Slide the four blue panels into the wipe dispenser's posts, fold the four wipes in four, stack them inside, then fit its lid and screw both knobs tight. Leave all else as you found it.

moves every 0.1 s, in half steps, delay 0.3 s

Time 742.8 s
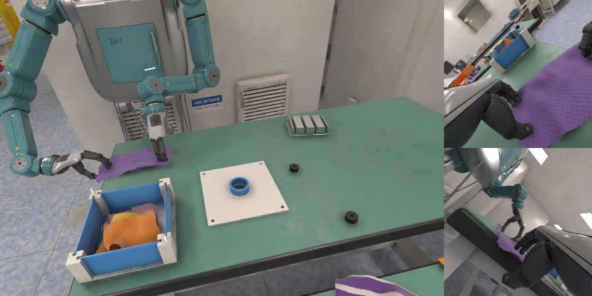C535 R385629411570571506571430506054t515512624i521580626m504581625e316565451 L435622422499600500472499596050t515486624i521421625m504421625e475585502

R516492501500496493500
R516494501500496493500
R514494500502496494500
R512492500500498496500
R508488503 Lm501499501
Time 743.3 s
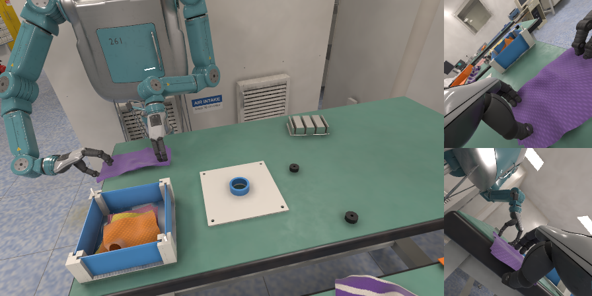C535 R388626411574567509567426507055t515512624i521581625m504581625e318566450 L435622422499600500472499596050t515486624i521421625m504421625e475585502

R503486502
R503484499
R501484498
R500486500 L498504499
R500490500 L496504500
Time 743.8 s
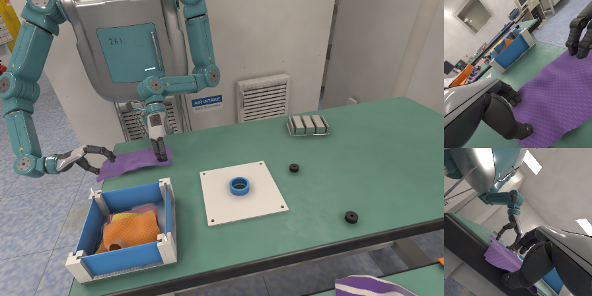C535 R391623412576565510564424508055t515512624i521582625m504581625e319566450 L435622422499600500472499596050t515486624i521421625m504421625e475585502

R500494500 L493504500
Lm499498500e502498494
L496504500
hold
hold
